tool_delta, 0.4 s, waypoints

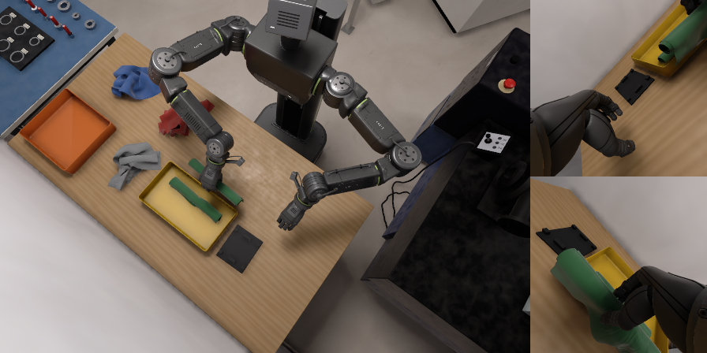R -182 1157 309, 0 100 1, -50 1 -87, 23, tips 17 14 105, 19 51 108, 4 48 108, -11 46 102, -23 40 92. L 75 1154 197, 0 100 0, 69 0 73, 44, tips 13 -11 104, 18 -68 105, 3 -68 105, -11 -68 102, -23 -70 92. Base. Camera 2095, 0 96 28, 100 0 0

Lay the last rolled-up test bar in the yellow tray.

R465565494499500496485t502550477i496469485m501481490r501495498l500500500 L500501500t499500500i500500500r500500500 B500500500
